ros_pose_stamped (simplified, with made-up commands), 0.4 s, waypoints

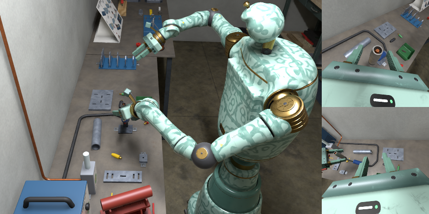R 485 -383 324, 80 16 -58, 19 -98 -1, 40. L 575 -137 194, 43 -72 -54, -86 -51 0, 68. Base. Camera 635 945 1067, -17 -77 -62, -98 17 5
right_pose: {position: {x: 0.4845, y: -0.3830, z: 0.3241}, orientation: {x: -0.884, y: -0.084, z: -0.457, w: 0.047}}
right_gripper: {position: 0.0404}
left_pose: {position: {x: 0.5747, y: -0.1372, z: 0.1936}, orientation: {x: 0.763, y: -0.435, z: 0.417, w: 0.235}}
left_gripper: {position: 0.0684}
base: {forward: 0.0000, left: 0.0000, turn_left: 0.000}

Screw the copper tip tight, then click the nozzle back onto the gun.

right_pose: {position: {x: 0.4847, y: -0.3828, z: 0.3239}, orientation: {x: -0.885, y: -0.084, z: -0.456, w: 0.046}}
left_pose: {position: {x: 0.5422, y: -0.0800, z: 0.2364}, orientation: {x: 0.763, y: -0.435, z: 0.417, w: 0.235}}
left_gripper: {position: 0.0702}
